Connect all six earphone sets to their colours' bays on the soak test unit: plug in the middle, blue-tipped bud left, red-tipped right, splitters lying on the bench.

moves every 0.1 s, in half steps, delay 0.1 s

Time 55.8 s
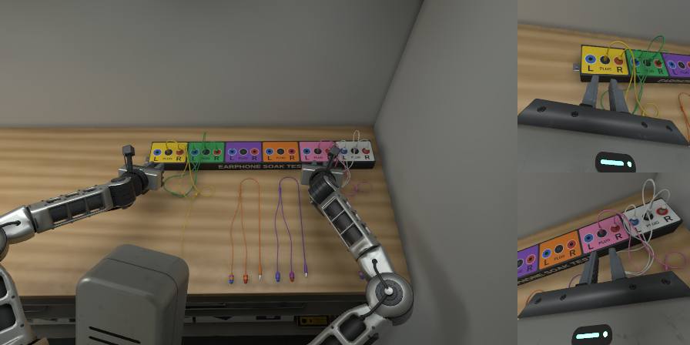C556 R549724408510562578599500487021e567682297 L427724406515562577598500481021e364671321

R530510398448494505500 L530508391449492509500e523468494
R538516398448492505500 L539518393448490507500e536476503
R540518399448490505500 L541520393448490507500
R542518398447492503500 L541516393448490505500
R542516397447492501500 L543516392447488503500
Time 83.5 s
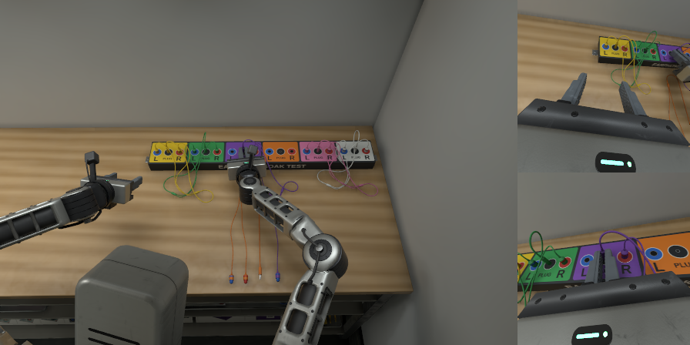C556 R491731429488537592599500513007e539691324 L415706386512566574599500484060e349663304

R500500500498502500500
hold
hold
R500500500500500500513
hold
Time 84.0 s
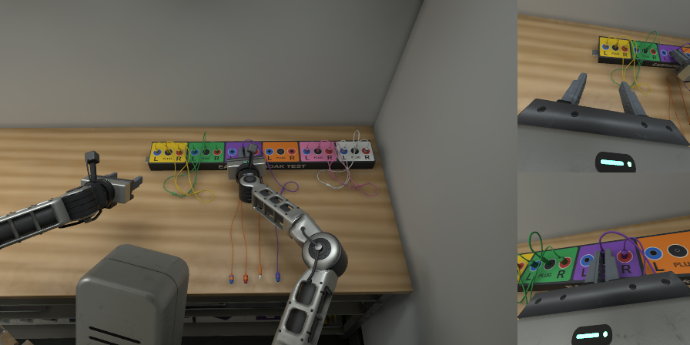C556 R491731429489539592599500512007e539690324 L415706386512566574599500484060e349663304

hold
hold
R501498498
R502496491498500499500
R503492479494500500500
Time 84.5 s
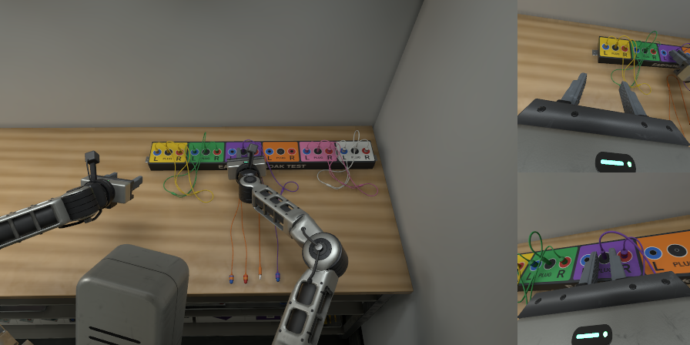C556 R491731429489539591599500512020e539690324 L415706386512566574599500484060e349663304

R506482451483500498500e519448479
R512474425472500497500e526422464
R517468403464500495500
R519470390455500495506
R526482384449502492500
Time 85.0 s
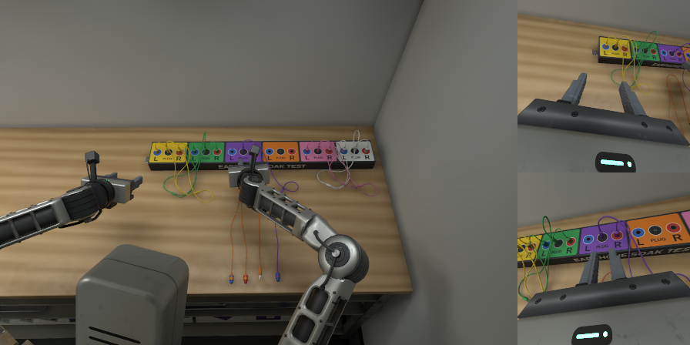C556 R494725410490559580599500512020e545675316 L415707386512566574599500484060e349663304

R530500383445502493500
R534514384443502494500e528478464
R537518385443502494500e523484469
R539520385443502494500
R539520385443502494500
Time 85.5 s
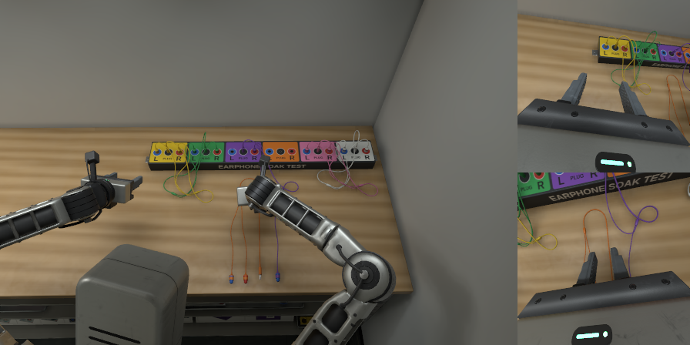C556 R503726378496591541600500510026e553666304 L415706386512566574599500484060e349663304

R539518385443504494500
R539516385443504494500
R539518387443502494500e515504486
R535520392445502495500
R526524409455502495500
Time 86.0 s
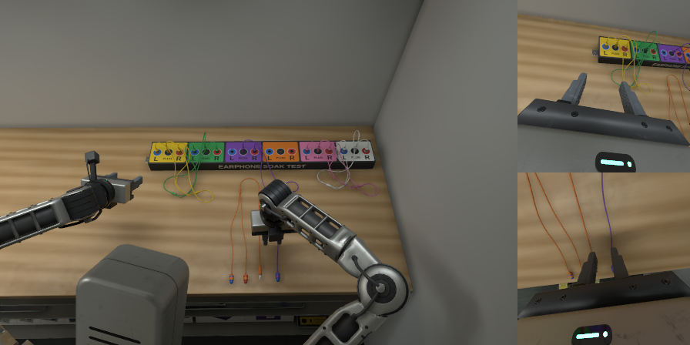C556 R513731347500600491600500507026e559667299 L415707386512566574599500484060e349663304

R517530428464502497500
R509526452477502498500
R504518474487500499500
R501510487494500500500
R501504496
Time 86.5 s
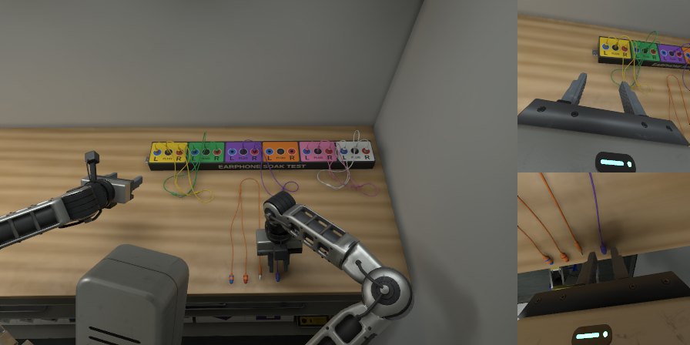C556 R516737333502595467600500506026e562671298 L415706386512566574599500484060e349663304

hold
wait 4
R500508500496502499496
R500516498494506500500
R500524498492508500500
R500526500492506500500
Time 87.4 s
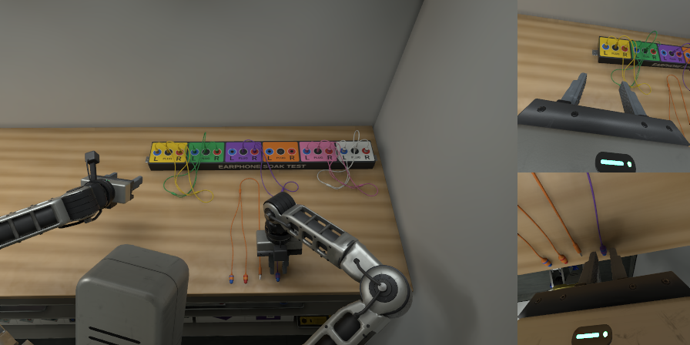C556 R516739332502593464600500504022e562672299 L415707386512566574599500484060e349663304

R500520500
R500510500500502500500
R500504500
hold
hold
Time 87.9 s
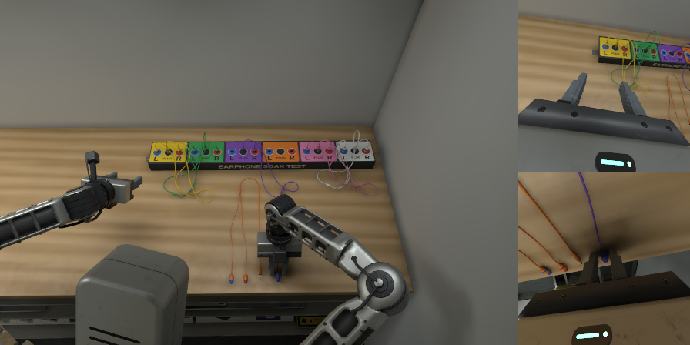C556 R516743332500592461600500501022e561673301 L415706386512566574599500484060e349663304

R500500500500500500478
hold
hold
hold
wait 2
R499492504502500500500
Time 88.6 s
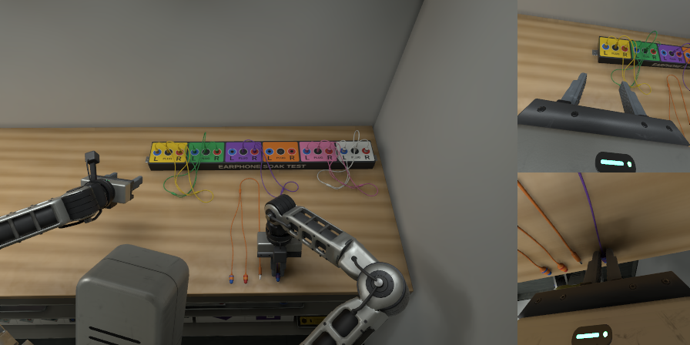C556 R516743332500592461600500501011e561674301 L415706386512566574599500484060e349663304

R499480513506500500500
R499460535516500500500
R495446561529498501500
R484444584539496500500
R474454601548496500500
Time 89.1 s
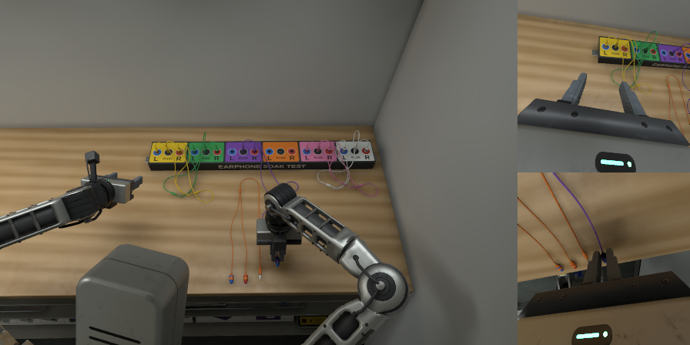C556 R515734342500597477600500502011e561670300 L415706386512566574599500484060e349663304

R462468611552496503500
R453480615552494503500
R449484616554494503500e469488522
R449482614555494505500e470492522
R449478614555492507500e471498524
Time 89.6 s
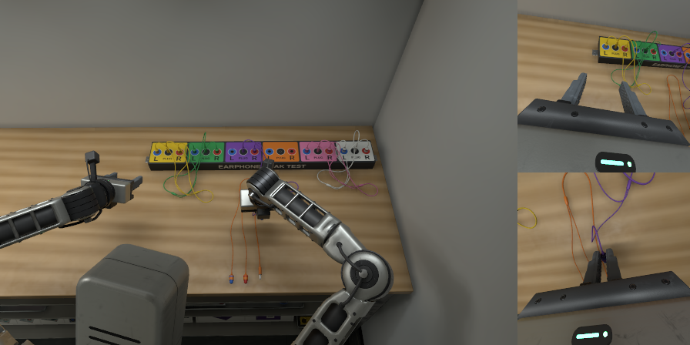C556 R504726373499597525600499507011e553666305 L415706386512566574599500484060e349663304

R449480614555492507500
R449480614555492507500
R448478612555492507500
R449482610554494509500
R453488607552494510500
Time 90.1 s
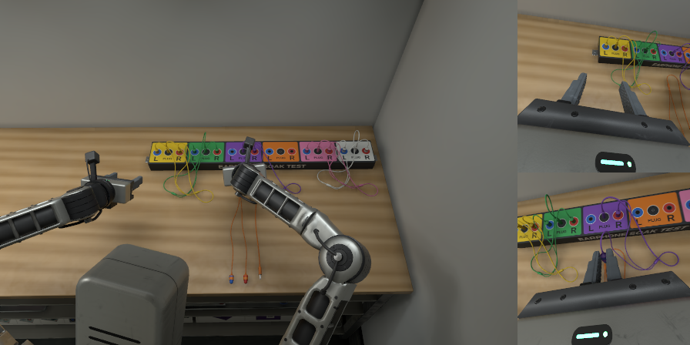C556 R490720405491572569599499514011e544668313 L415706386512566574599500484060e349663305

R463506598545496507500e458540539
R475524587539498507500e464554538
R484536566531498507500e477564533
R491540546522498505500
R496532524513500503500
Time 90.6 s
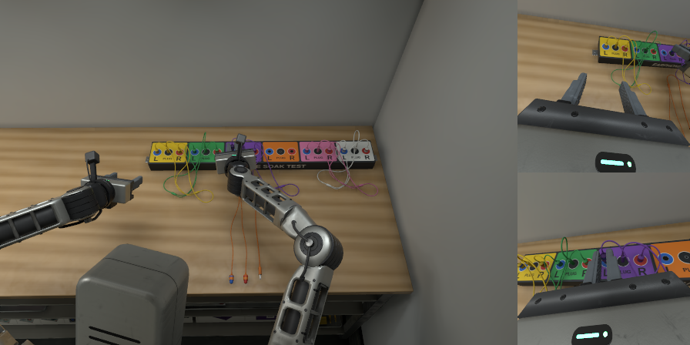C556 R482724428485542589599500516011e534680323 L415707386512566574599500484060e349663304

R498522509
hold
R500504500
hold
hold
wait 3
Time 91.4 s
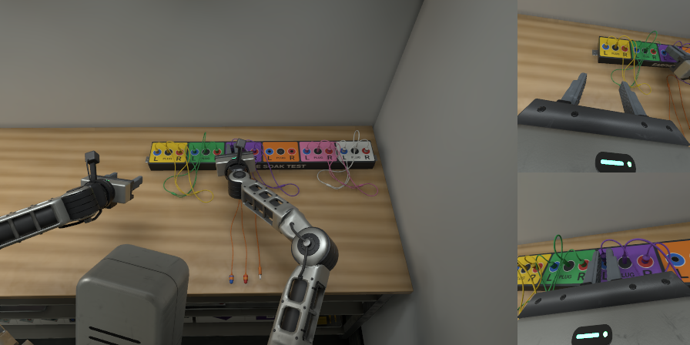C556 R482728430485539591599500516011e533686325 L415706386512566574599500484060e349663304

R500504500502500500500
R500508500
R500510500502500500500
R500512500
R500518500
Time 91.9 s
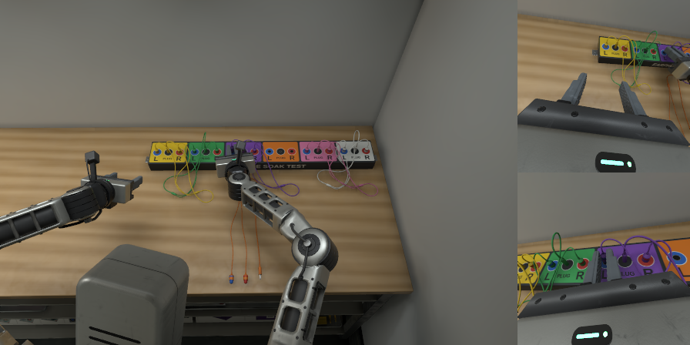C556 R482729430485537592599500516011e533688326 L415706386512566574599500484060e349663304

R502526500
R502530500
R502532500
R500528500
hold
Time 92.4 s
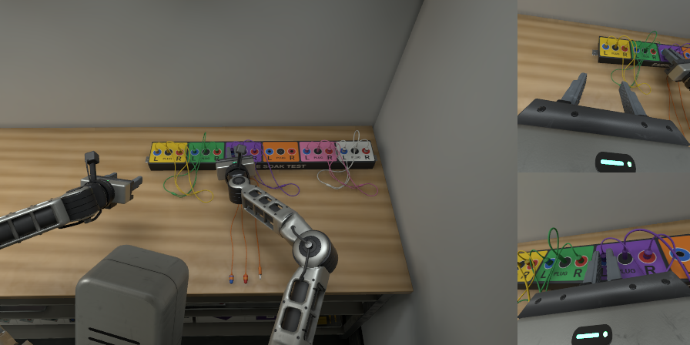C556 R482731430485536592599500516011e534691326 L415706385512566574599500484060e349663304

R502510500
R502500500e498486499
R502498500e496484499
hold
R500498500500500500500
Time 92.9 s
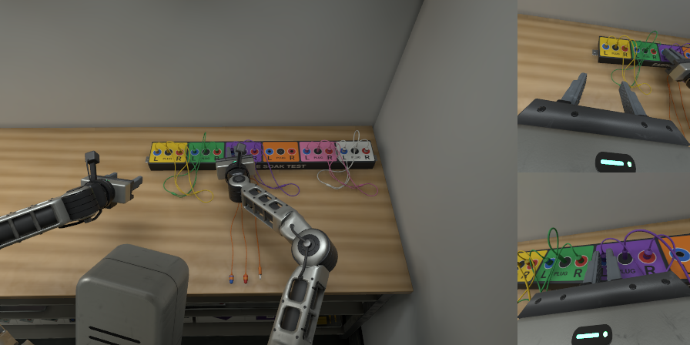C556 R482731430485538591599500516011e533690326 L415707386512566574599500484060e349663304

hold
R502498500500500500510
hold
hold
hold
R500500498
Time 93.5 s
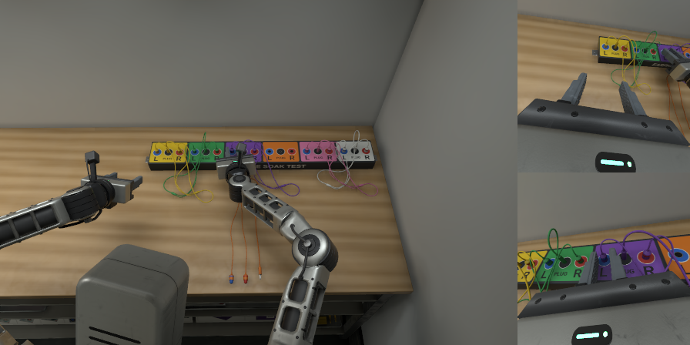C556 R482731430485538591599500516021e533689326 L415706386512566574599500484060e349663304

R499498490498500500500
R502492477494500500500
R508482450483500496500
R514474426472500495500e528422466
R517468403463500493500e528408456
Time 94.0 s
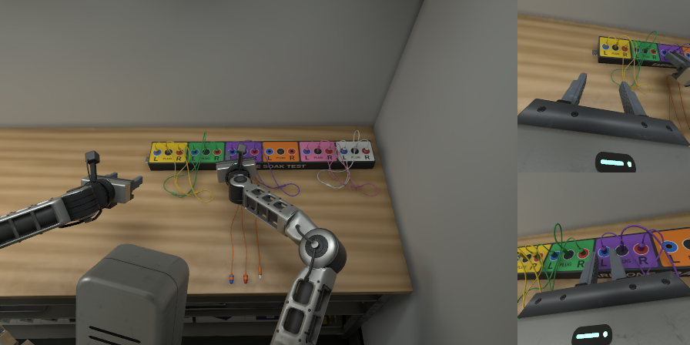C556 R483728422485546588599500516021e537684323 L415707386512566574599500484060e349663304

R517470388455502493505e528416449
R513484381449504492500e522436455
R507500381446504491500e512456466
R501512382444504491500e505472478
R499518383442504492500e499482488
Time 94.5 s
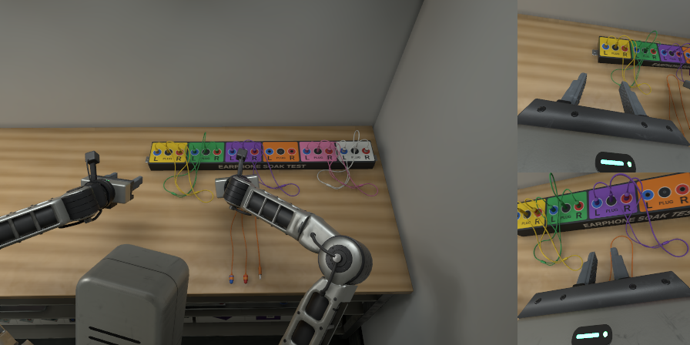C556 R486724391492580560599500514026e543665312 L415707386512566574599500484060e349663304

R497520383442506492500
R497518381442506492500
R497518381440506492500
R497516381441506494500
R497518383443506496500
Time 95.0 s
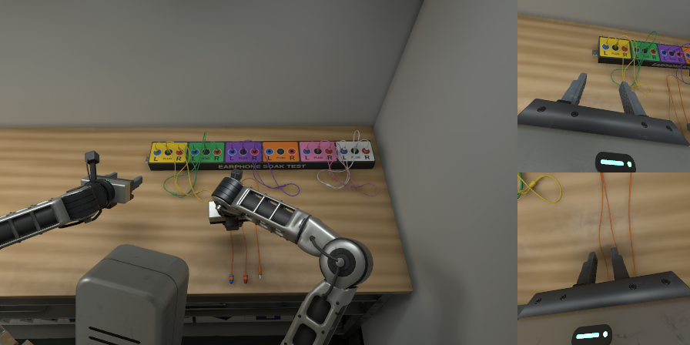C556 R486729359499599511600500508026e543662310 L415706386512566574599500484060e349663304

R497518389448506497500e498508507
R499524407456506497500
R500530426464504497500
R502528450475502498500
R501520473485500500500
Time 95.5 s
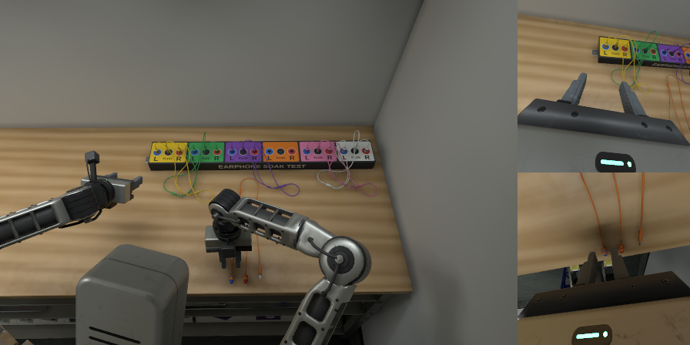C556 R485735334501596471600500504026e543665312 L415707386512566574599500484060e349663304

R499510488
hold
R500500500
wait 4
R500508500496502501496
R500518498494502500500
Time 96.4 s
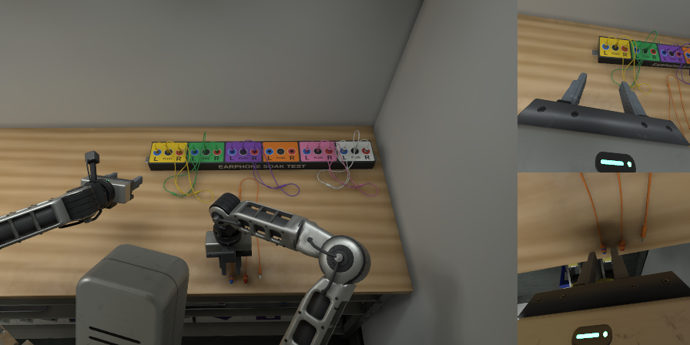C556 R485737331501594467600500504026e544667313 L415706386512566574599500484060e349663304

R500524498492504500500
R500526498494504500500
R502520500496502499500
R500512500
hold
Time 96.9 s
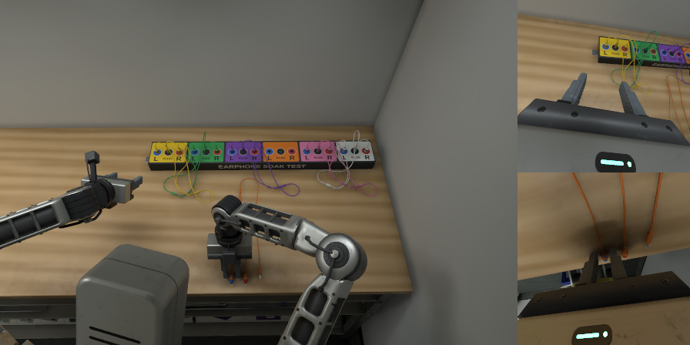C556 R485742331501592461600500501022e543671315 L415707386512566574599500484060e349663304

hold
R500500500500500500478
hold
hold
hold
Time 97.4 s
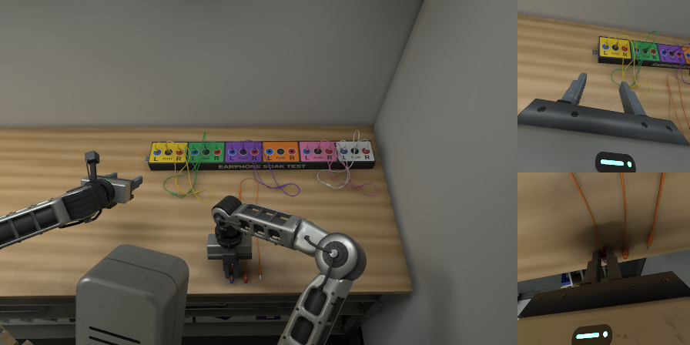C556 R485743331501592461600500501011e543671315 L415706386512566574599500484060e349663304

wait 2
R499490504502500500500
R499478513506500500500
R501462535517500502500
R505448561529500501500
R511446586539500500500e499464480
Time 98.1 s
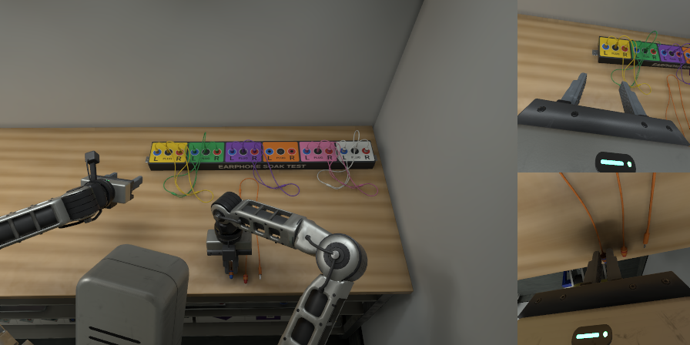C556 R485739335500594467600500501011e543669314 L415707386512566574599500484060e349663304

R520454602548500500500
R531468614552500501500
R538478618554498501500
R543482619554498501500
R543482621554500503500e519502487
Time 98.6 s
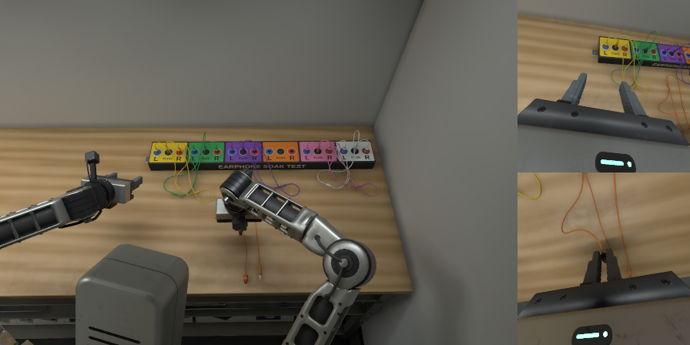C556 R492727363500599510600500502011e545663309 L415707386512566574599500484060e349663304

R543482621554500503500
R543480619556498500500
R544480617556498502500
R544478617554498503500
R539482614554498503500e512540515
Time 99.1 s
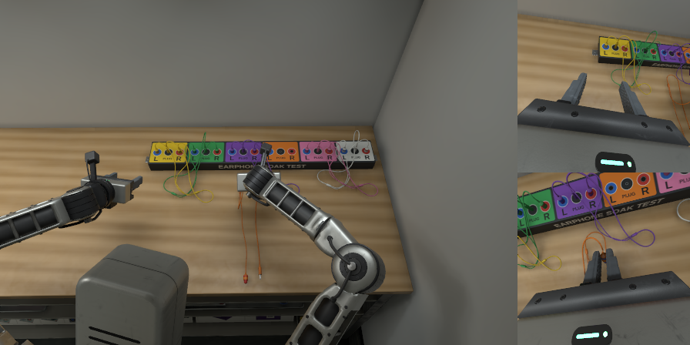C556 R504722395498582558600500503011e549666308 L415706386512566574599500484060e349663304

R534490611552500503500e506548523
R524506601548500502500
R510522588542500502500
R500536566530500503500
R497540546521498501500
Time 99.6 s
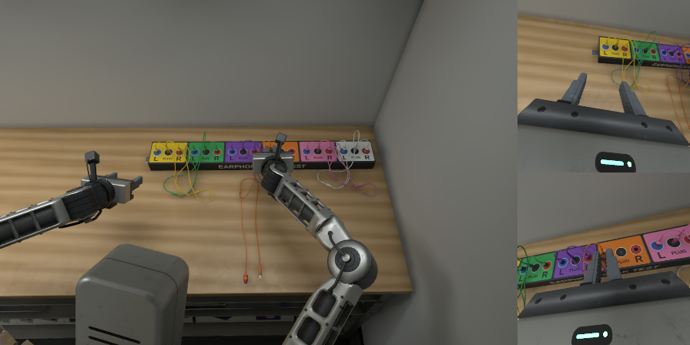C556 R512721424497548588600500503011e549679315 L415707386512566574599500484060e349663305

R498532525513498501500
R500524508504500501500
hold
hold
hold
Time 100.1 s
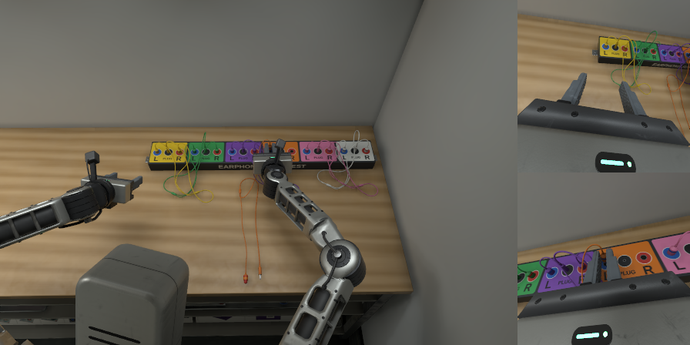C556 R512728431497539592600500504011e547688319 L415706386512566574599500484060e349663305

R500502500
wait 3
R498504499502500501500
R498508499504500501500
R500510500
R500510500
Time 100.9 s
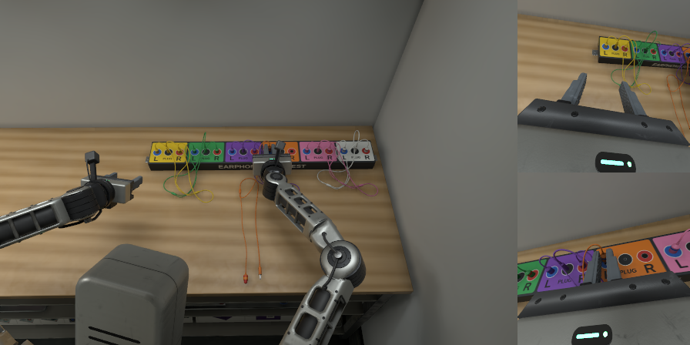C556 R512729430496538592600500504011e548690319 L415707386512566574599500484060e349663305

R500518500
R500526500
R500530500
R500532500
R500528500
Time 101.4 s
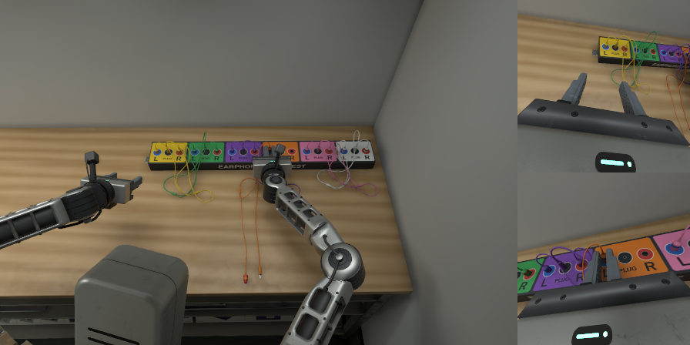C556 R512731430497536593600500504011e548693319 L415706385512566574599500484060e349663305

R500522500
R500512500e494488501
R500502500
R500498500
hold
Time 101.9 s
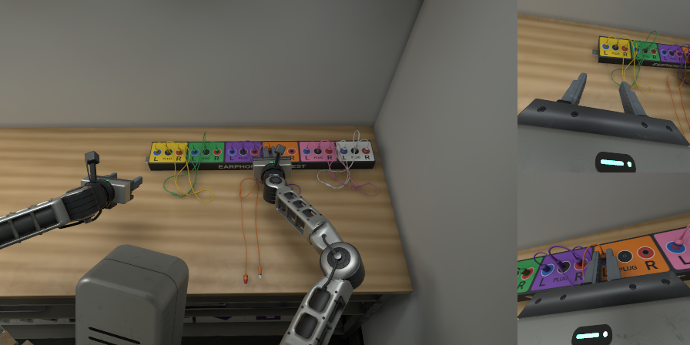C556 R512731431496537593600500504011e548692319 L415707386512566574599500484060e349663304

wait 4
R500496498
hold
hold
R500496498500500500510
hold
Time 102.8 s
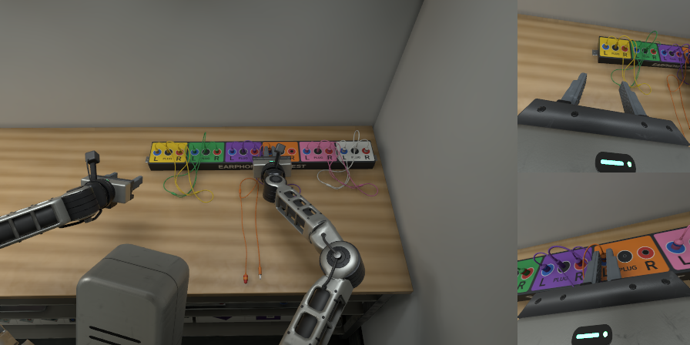C556 R512731431497538593600500504015e548691319 L415707386512566574599500484060e349663304

hold
R502500491498500500500
R502494477494500500500
R502482450483500498500
R502474425473500499500e526430463
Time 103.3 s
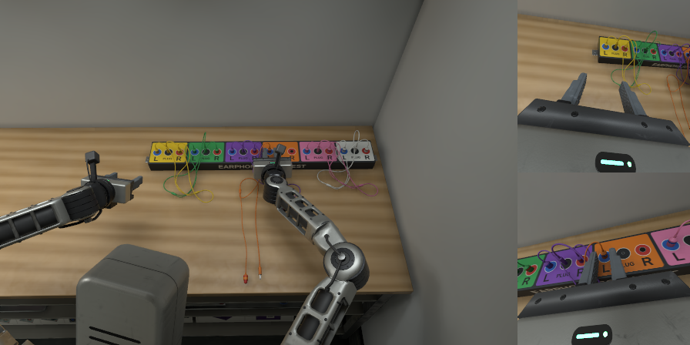C556 R512730426497541591600500504021e549689318 L415707386512566574599500484060e349663304

R504468402463500499500
R504470387454502497505
R499484383448502497500
R491500385444500498500
R486514388442500498500e501472481
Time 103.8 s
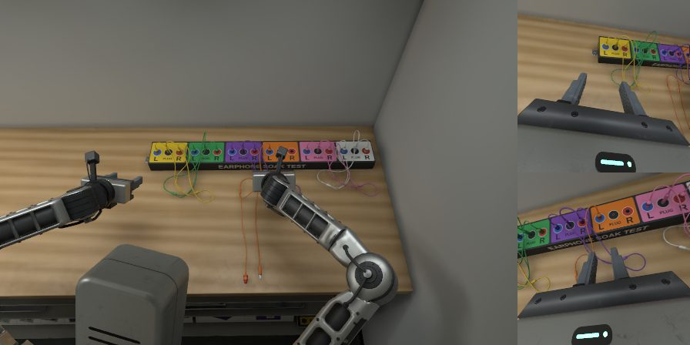C556 R512723398498573568600500503026e556672305 L415707386512566574599500484060e349663304

R484520388442500498500e495478489
R484520388442502498500e495486495
R486518388442502498500e492490502
R486518388442502498500e491494504
R484518388442502498500e490498509
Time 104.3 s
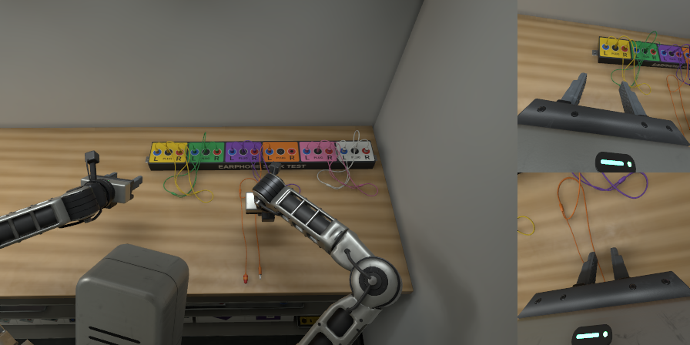C556 R508728367499598522600500502026e556667302 L415706386512566574599500484060e349663304

R485518392444502498500e490502511
R486518396446500499500e493506512
R492526411454500499500
R494530429465502499500
R498526453475502500500
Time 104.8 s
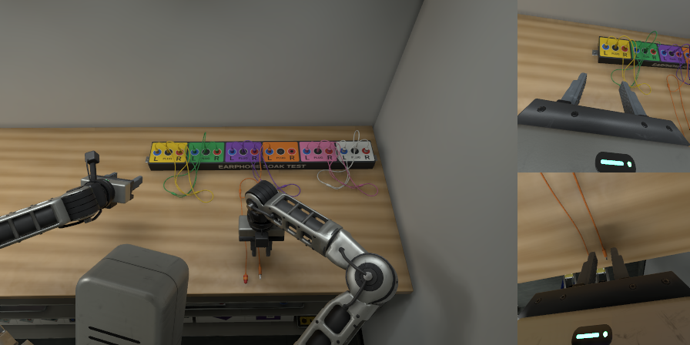C556 R505733341500597475600500501026e555668304 L415706386512566574599500484060e349663304

R499518473485500500500
R499510488
R499504496
hold
hold
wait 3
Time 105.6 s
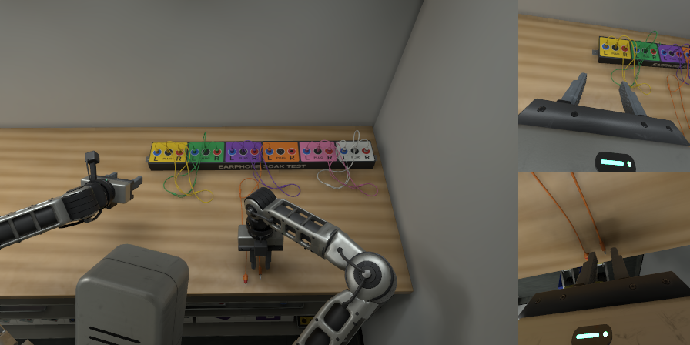C556 R504737335500594467600500501026e555670305 L415707386512566574599500484060e349663304

hold
hold
R500502500
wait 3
R500508500496498501496
R500518500494496500500
R500524500492494500500
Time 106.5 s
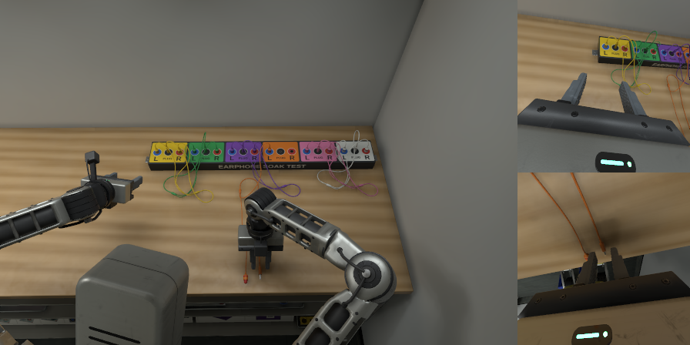C556 R504738335500594466600500501026e555671306 L415706386512566574599500484060e349663304

R500524500492494500500
R500518500
R500512500
hold
hold
